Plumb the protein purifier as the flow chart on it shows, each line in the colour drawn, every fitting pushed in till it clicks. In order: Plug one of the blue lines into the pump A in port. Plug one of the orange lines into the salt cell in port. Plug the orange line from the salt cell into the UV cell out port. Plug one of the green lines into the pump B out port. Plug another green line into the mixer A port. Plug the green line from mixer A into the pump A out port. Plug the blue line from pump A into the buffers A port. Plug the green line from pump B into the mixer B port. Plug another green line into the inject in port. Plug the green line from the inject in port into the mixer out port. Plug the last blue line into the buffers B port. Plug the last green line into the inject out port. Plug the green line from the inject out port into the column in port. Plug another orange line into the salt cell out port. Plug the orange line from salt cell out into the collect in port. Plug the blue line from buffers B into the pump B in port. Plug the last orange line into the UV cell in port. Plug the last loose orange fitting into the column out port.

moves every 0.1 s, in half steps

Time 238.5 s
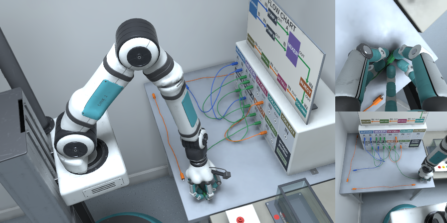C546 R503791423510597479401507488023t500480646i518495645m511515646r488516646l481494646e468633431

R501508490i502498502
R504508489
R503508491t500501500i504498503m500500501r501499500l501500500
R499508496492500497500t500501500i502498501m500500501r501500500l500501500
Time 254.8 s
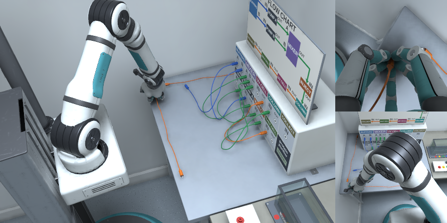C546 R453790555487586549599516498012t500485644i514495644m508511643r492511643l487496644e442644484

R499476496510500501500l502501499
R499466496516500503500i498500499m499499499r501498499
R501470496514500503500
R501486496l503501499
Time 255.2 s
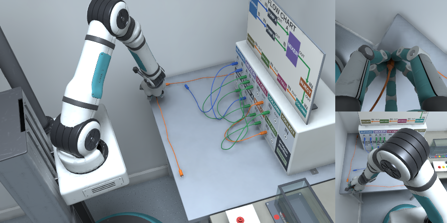C546 R454784555486581557598518499011t500486644i514495644m508511644r492511644l487496644e442641481

R499496497i498501499
hold
hold
hold
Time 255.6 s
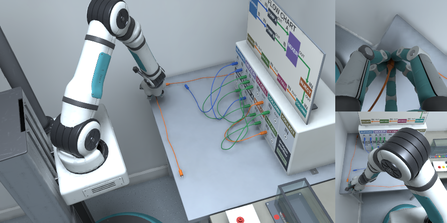C546 R454784555486581557598518499011t500486644i514496644m508511644r492511644l488496644e442641481

R501490492498502499500t500502499i496501498m498497498r502497498l504501497
R507480485494504498500t500507497i489503494m494491494r506491494l511504493
R519468475490510492500t500511494i484505490m491487490r510487490l516505489
R531456464487516489500m491487490
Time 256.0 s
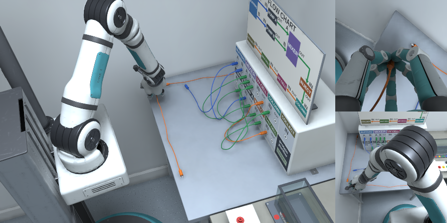C546 R455781553488583555599517496009t500487644i512496643m507510643r493510643l489496643e440637477

R544452451484522486500i485505490r508488491l515505490
R555456442485526482500t500512493i482506488m489486489r510486489l518506488
R559466435485528482500t500514491i480507485m488484486r511484486l520507485
R559480431485530482500t500516489i477508482m486482483r513482484l522508483
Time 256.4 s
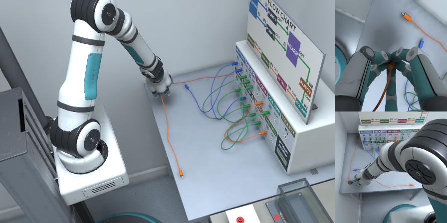C546 R468771540509589544597502476007t500488643i512496643m507509643r494509642l489496643e436628467

R559490429487530483500
R560498427487530483500l522507483
R561502425489532482500t500515490i478507483
R561500425492532479500i477507483m486481484r513481484l523507483
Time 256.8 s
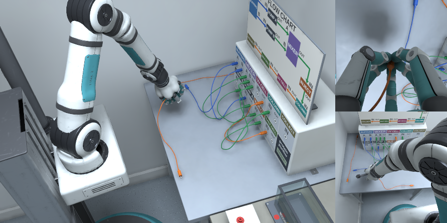C546 R482770525529590531588487454007t500488643i512496643m506509642r494509642l489497643e436625462

R561500425495530477500
R561502423497530478500
R564502422499530478500
R562502422501530479500
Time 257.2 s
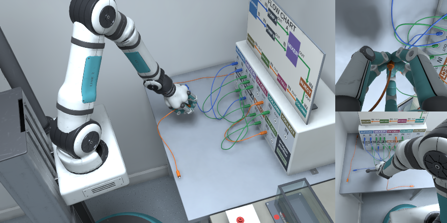C546 R497770508549585520572473436007t500488643i512496643m506509643r494509642l489496643e439625460

R561502423503530478500
R561502423506530477500
R564502422509530478500
R564502422511528478500
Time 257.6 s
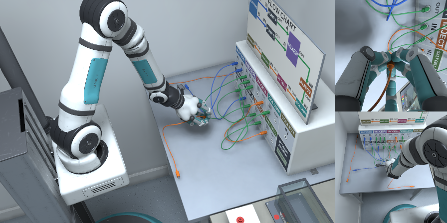C546 R511770492566575511552467421007t500488643i512496643m506509643r494509642l489496643e446627459

R561502423513526479500
R560502427518526478500
R561508436520524479500
R564514447521520480500
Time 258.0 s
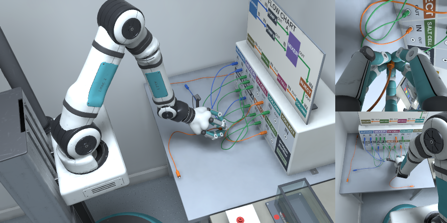C546 R525771476578563506530472409007t500488643i512496643m506509643r494509642l489496643e457633457

R568522459525518481500t500514491i480507485m488483485r512483486l521507485
R567528470528514480500t500515491i478507484m487482484r513482485l522507484
R567532476530512480500t500516490i477508483m486481483r514481483l523508482
R564532479532510481500t500516489i477508482
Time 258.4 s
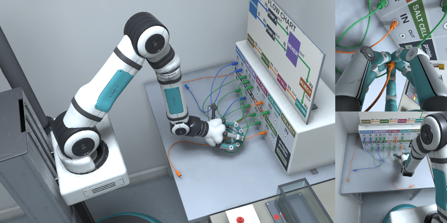C546 R541777470587549509517488402007t500488644i512496643m507509643r494509643l489496643e472645456

R561528482531506483500t500517489l524508482
R556526485531504483500
R549520491533502484500t500514491i479507485m488483486r512483486l521507485
R544514496533500484500t500516490i478507483m487482484r513482484l522508483
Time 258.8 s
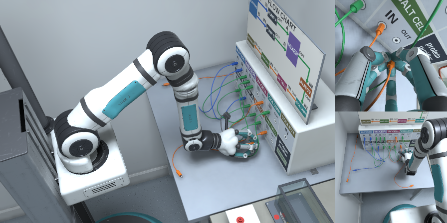C546 R554782467592535516513511401007t500488644i512496643m507509643r494509643l490496643e484659452

R534508499530498485500t500511494i484505490m491487490r509487490l516505489
R525506502525496487500
R518502502520496492500
R512500502512498496500i483506489m490487490
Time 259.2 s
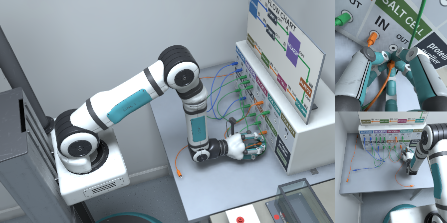C546 R560783468595523523516528405007t500488644i512496644m507509643r494509643l489496643e490668449

R504500499505500497500
hold
hold
hold
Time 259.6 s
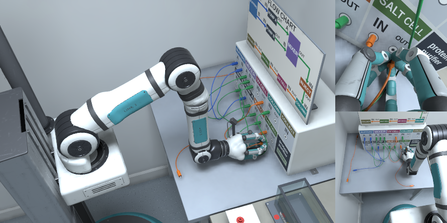C546 R561784468595521524517530406007t500488644i512496644m507509643r494509643l489496643e490669449

R506496500501496498500
R515494501501494496500
R515496501
R512498502
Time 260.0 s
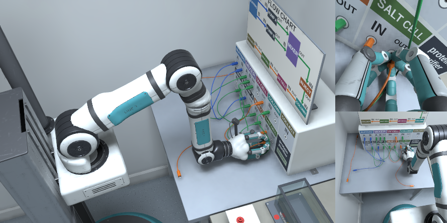C546 R564783469595519526520530407007t500488644i512496644m507509643r494509643l489496643e491670448

R510498501
R508498501
Rt500514491i480506486m488484487r511484487l519507486
Rt500516490i478507483m487482484r513482485l522508484
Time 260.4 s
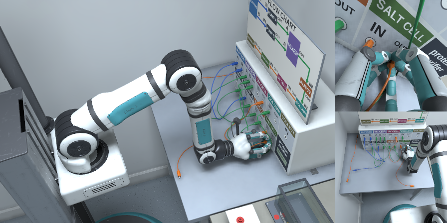C546 R565783469595520526520530407007t500488644i512496644m507509643r494509643l489496643e491670448

R503498499501500498500t500518488i475508481m485480482r514480482l524508481
hold
hold
Rt500521485i472509476m483476477r517477477l529509476
R502500501t500525480i466511468m480472469r520472469l534511468
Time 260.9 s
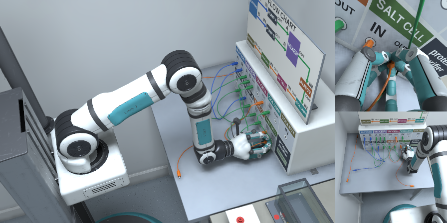C546 R565783469595519526520530407006t500488644i511496644m507509643r494509643l490496643e491671448

R504502501t500526479i466511467m479471468r520471468l534511467
R506500500
R508500501l534511467
R512502502
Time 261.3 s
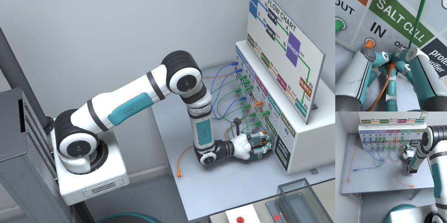C546 R566783469595519526520530407006t500489644i511496643m507509643r494508642l490497643e491671448

R516502503
R518502504
R516502503
R518502504
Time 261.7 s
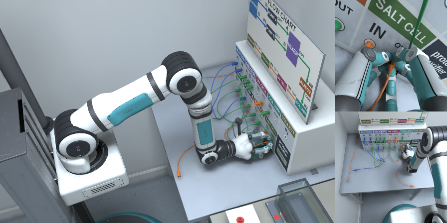C546 R567784470595518526520530407006t500489643i511496643m507509643r494509642l490497643e492672448

hold
R520502504
hold
hold
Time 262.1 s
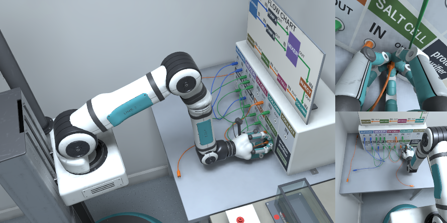C546 R567784470595518526520530407006t500489643i511496643m506509643r494509643l490497643e492672448

R510500501
R503498499i466511469r520472469l534511468
R501496498t500518487i475508479m484479479r515479479l526508478
R501498498t500502497i493502495m496495495r503495495l506502495
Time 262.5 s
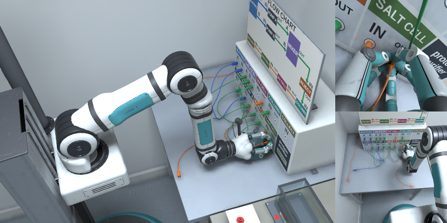C546 R567784469595518526520530407006t500488643i511496643m506509643r494509643l490497643e492672448

R501498498t500490503i508497503m506508503r494508503l491497503
R498498499t500489503i511497504m507510504r492510504l488496503
Rt500489504i512497504m508511505r492511505l488496504
R494498498t500495502m504506503r496506503l493498502
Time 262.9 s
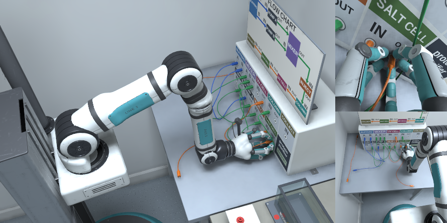C546 R566784470595519526520530407029t500477647i519494645m513518646r487518647l478493646e492672448

R493496496t500497501m503504502r498502501l498500501
R489498494t500501500i505498502l501500500
R483498494i502499501r500499500
R481496494i499500500m500501500
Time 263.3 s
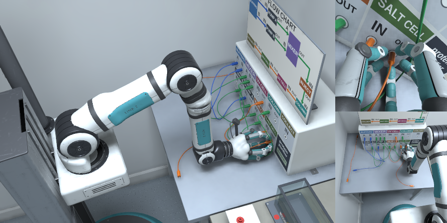C546 R564784469595519526520530407031t500477647i524492647m515520648r486519647l478493647e491671448

R483494494499500504500i497501500m499499500
R489494496499500510500i497501499m499498499
R489490496496500518500m499498499
R485486495492500525500
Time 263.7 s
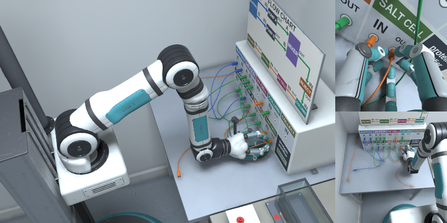C546 R561782468592529526517530406030t500478647i521493646m514519647r486518647l478493647e489665447

R481482494492502531500
R475480492491504533500
R467476491492508531500
R456474492493514527500
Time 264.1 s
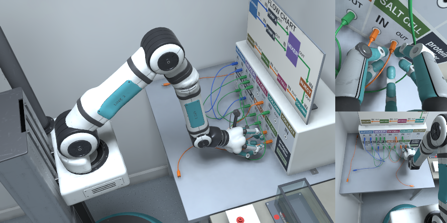C546 R555779466584551519506526404030t500478647i521493646m514518647r486518647l478493647e480650446

R444472492497520522500
R432470490498526518500
R423468489499532516500
R422470489499534515500
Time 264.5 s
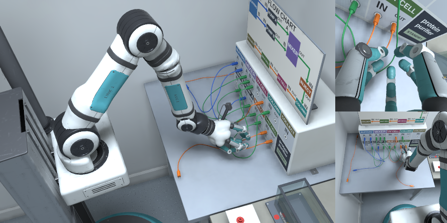C546 R539773464578562502482525405030t500478647i521493646m514518647r486518647l478493647e467637450

R420476488502534513500
R420482486504534514500
R422490487506534515500
R424496487506534515500
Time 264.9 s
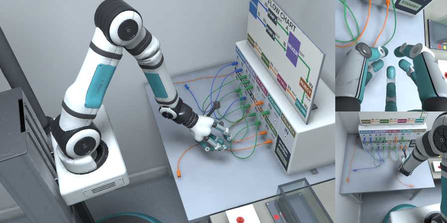C546 R522770461570570485457525413030t500478647i521493646m514518647r486518647l478493647e455629453

R427498486506532515500
R429498487508532515500
R433498486509534516500
R437500487511532516500t500502500i499500500m499499500r502498500l502501500
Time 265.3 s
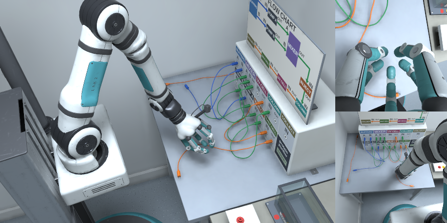C546 R506770459556579475434524428029t500478647i521493646m514518647r487518647l479493647e446625453

R445506488512532515500t500503499i497501499m498497499r503497498l503501499
R449508489510532514500t500508496i490503495m493491495r507491494l510504495
R454510491510532514500t500501500i500499500m499500500r501499500l501500500
R459512491511532512500t500504499i495501498m497496498r503495498l505502498
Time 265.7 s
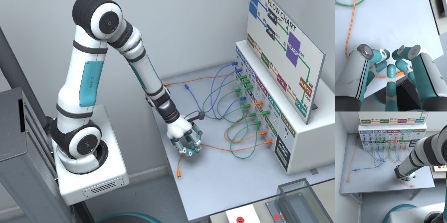C546 R494772457541586470417521448018t500482645i516494644m510514645r491513645l484495645e443623452

R461512491513534513500t500506497i492503496m495493496r505492496l509503496
R461512491513534513500t500498501i502500502m502502502r498503502l497499502
R461510491511532512500
R463510492511532512500i507498504
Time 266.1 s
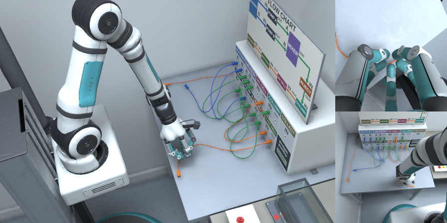C546 R487775456527591470406518469018t500482646i516495645m510514645r491513645l484495645e443622451

R466512493511534510500l497499501
R471514492511534510500r499501500
R479514493511534510500
R489514494510532508500
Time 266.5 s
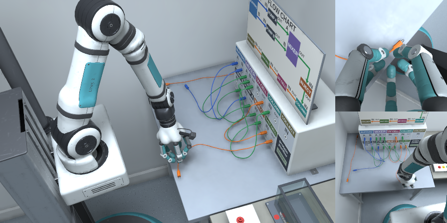C546 R480779455511596473401512499024t500480647i519494647m512516647r488516646l481494646e445623450

R495516496510530508500
R497516497509526505500
R499510497505520504500
R499506497503512503500
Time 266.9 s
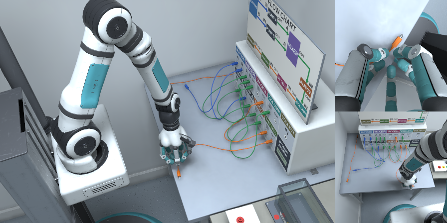C546 R479782455503597477402507517024t500480647i519494647m512516647r488516646l481494646e449625449

R499502497502506501500
hold
hold
R503512480502502501500
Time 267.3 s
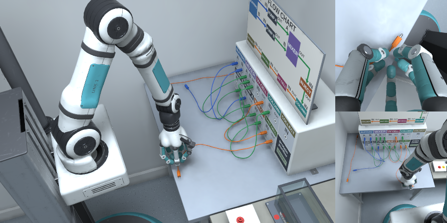C546 R479782454503597477402507519024t500480647i519494647m512516647r488516646l481494646e449625449

R504528463502504501500
R503532465
R501528479
R499522491
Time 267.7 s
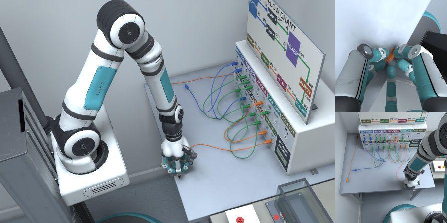C546 R480789449502598478402506521024t500480647i519494647m512516647r488516646l481494646e456629449

R499516497
R499510497
R499508496
R499506491
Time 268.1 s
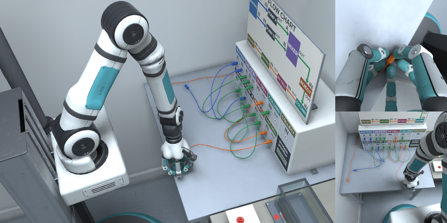C546 R480791448502597477402507521024t500480647i518495645m512516647r488516646l481494646e459631451

R499504489
R500504487i502499502
R499504489500500500500t500502500i502499502m499498500r501499500l501501500
R499502496488500498500t500501500i501499501
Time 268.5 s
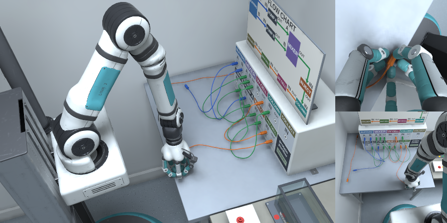C546 R480792447502597477402507521023t500481647i518495646m512516647r488516646l481494646e459631450

R498502499475500498500t500504498i497501498m496495497r503495497l506502497
R499500504470500496500t500505498i494502497m495494496r504494497l507502497
R499500504470500496500t500505498i493502497m496494496l506502497
R499496504475500498500t500504498i493502497m496495497r504494497l507502497
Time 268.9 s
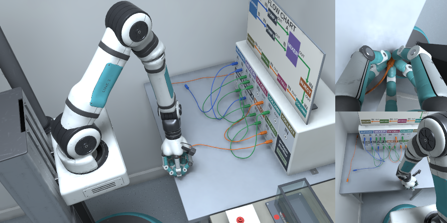C546 R480792447504591458403513519012t500486645i515495645m508511644r492512644l486495645e459636459

R497492501482500498500t500501499i496501498m498498498r502497498l504502498
R499490497t500503498i495502497m497496497r503495497l506503497
R499492497l505503497
R499488497496500501500i495502498m497496498l506503497
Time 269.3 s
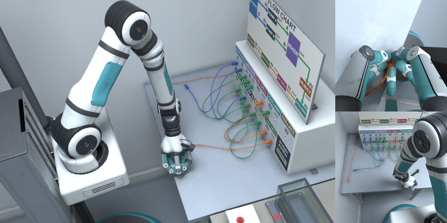C546 R480790447505587451403516517010t500486644i513496644m508510643r493511644l488495644e459637462

R498482499492500499500
R499472502488500498500
R499466502485500499500t500503499i495502497
R498476499490500499500
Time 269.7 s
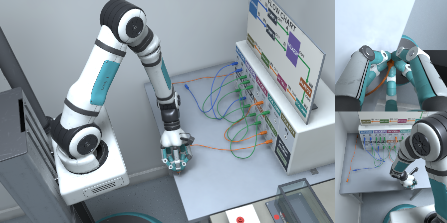C546 R480784447506582443403518516010t500487644i513496644m508510644r493511644l488495644e456635463

hold
R499498497m496495497
Rt500503498
hold
Ri495502497
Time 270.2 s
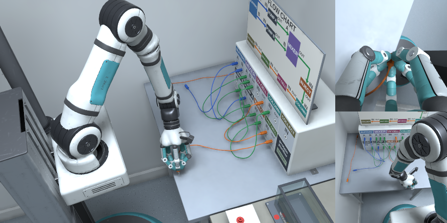C546 R480784447506581442403518516010t500487644i513496644m507510644r493511644l488495644e455635464

R499500497
hold
R501500498
hold
hold
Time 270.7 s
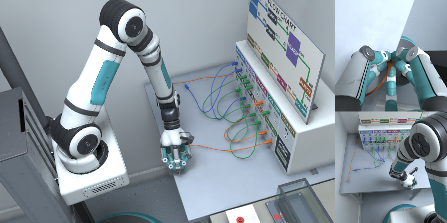C546 R480784447506581442403518516010t500487644i513496644m507510644r493511644l488495644e455635464

hold
R498496499498496499500t500509496i487504493m492489492r508489493l513505492
R497494501496490499500t500516490i478507484m486481483r513481484l522508483
R497490503496482501500t500518489i476508482m485479481r515479482l525509481
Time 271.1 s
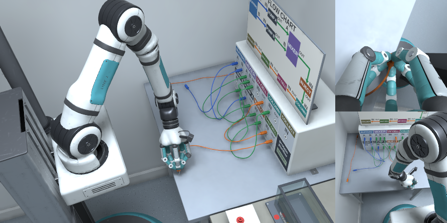C546 R480783448509580441402519510007t500488644i511496644m507509643r494509643l489496643e454635465

R499486504494474500500t500518488i476508481
R505484504492468497500
R514482503491464495500
R527482501489464494500
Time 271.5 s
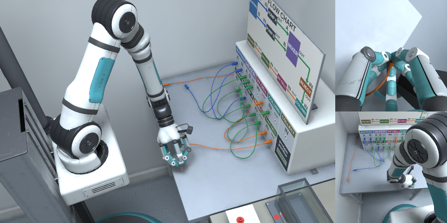C546 R483780449526576440403520484007t500488644i511496643m507509643r494509643l489496643e450634467

R540482499490464492500
R549480497490466492500
R554478495489466490500
R559480494489464490500
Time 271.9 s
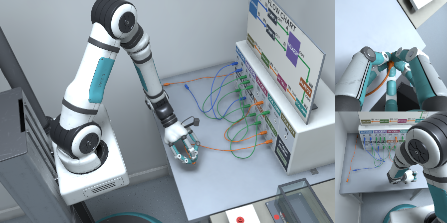C546 R495775449546569443412524458007t500488644i511496643m507509643r494509643l489496643e450633466

R559478494489464490500
R563476496491466489500
R567476495492466487500
R571476494492464487500
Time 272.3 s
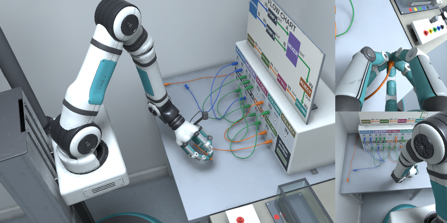C546 R510770449565560453429526435007t500488644i511496643m507509643r494509643l489496643e453633463

R574474493492464487500
R577472492492466485500
R581470491493466483500
R583472492496466482500
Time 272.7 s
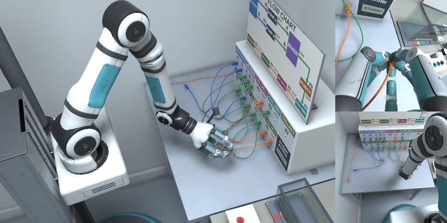C546 R528764448581550469451529418007t500488644i511496643m507509643r494509643l489496643e458633456

R581472491497466482500
R579472490497466482500
R577472492498466480500
R577474492498466480500
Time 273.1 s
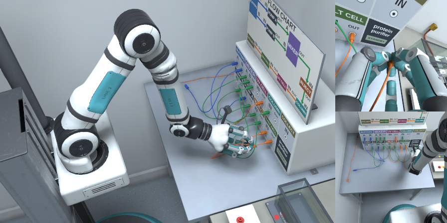C546 R546758448592538490478532408007t500488644i511496643m507509643r494509643l489496643e466635446

R574476493498468480500
R568482493499466483500
R558488496499466485500
R547494499499468485500
